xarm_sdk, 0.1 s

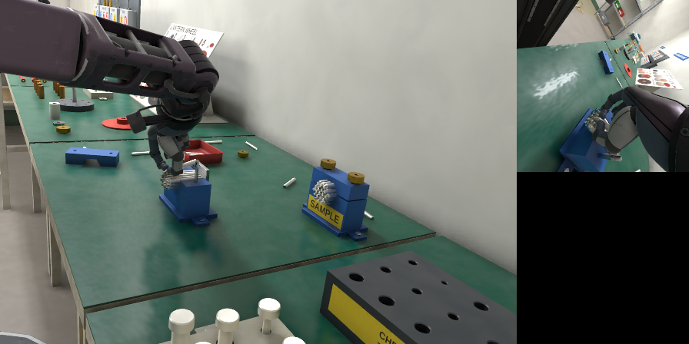R 414 -226 66, 25 7 -97, -25 97 0, 0, tips 16 30 90, 18 45 91, 6 38 52, -8 36 47, -18 35 42. Base. Camera 283 -895 312, 36 87 -32, 93 -35 11
arm.set_servo_cartesian([414.3, -226.2, 65.6, 179.9, 14.9, -165.3])
arm.set_gripper_position(0)
arm.move_thumb(15.9, 30.1, 89.8)
arm.move_index(18.0, 45.1, 90.9)
arm.move_middle(5.7, 37.7, 52.4)
arm.move_ring(-8.2, 35.6, 46.8)
arm.move_little(-18.4, 35.3, 42.4)
base.move(0.0, 0.0, 0.0)

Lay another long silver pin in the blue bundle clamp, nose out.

arm.set_servo_cartesian([415.8, -226.2, 62.2, 179.9, 15.0, -165.5])
arm.set_gripper_position(1)
arm.move_thumb(16.7, 31.6, 89.5)
arm.move_index(16.0, 43.1, 89.9)
arm.move_middle(5.7, 37.7, 53.4)
arm.move_ring(-9.1, 36.3, 47.0)
arm.move_little(-18.4, 35.3, 43.4)
base.move(0.1, -0.2, 0.0)
